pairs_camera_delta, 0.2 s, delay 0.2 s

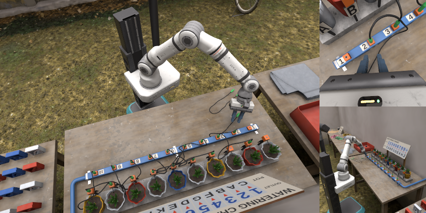R 428 76 967, -7 84 53, -98 -17 14, 24. Base. Camera 969, -5 -52 -85

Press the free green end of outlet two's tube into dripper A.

position x=+19 y=-35 z=+16 rotation rx=+26.1 ry=+12.5 rz=+3.9 | base forward=+0 left=+0 turn_left=+0.0
